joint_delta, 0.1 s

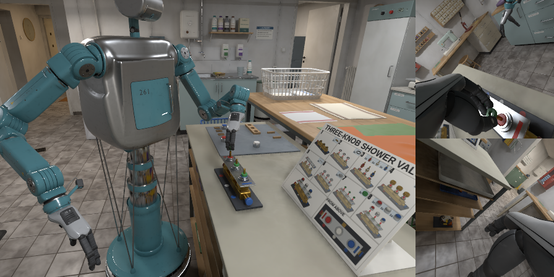R joints -28 48 10 102 45 -36 5, 331 -461 798, 0 0 -100, 100 0 0, 96, tips 15 -12 123, 21 106 124, 4 106 125. L joints 25 18 -18 110 49 -91 -31, 434 127 946, 0 0 -100, -44 90 0, 13, tips 15 -31 125, 24 -60 125, 6 -57 125. Torso joints 377. Base. Camera 915 -680 1337, -56 75 -36, 80 60 1

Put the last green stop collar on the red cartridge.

L500500499501499500501487t501492498i499503499m500504499 B500500500
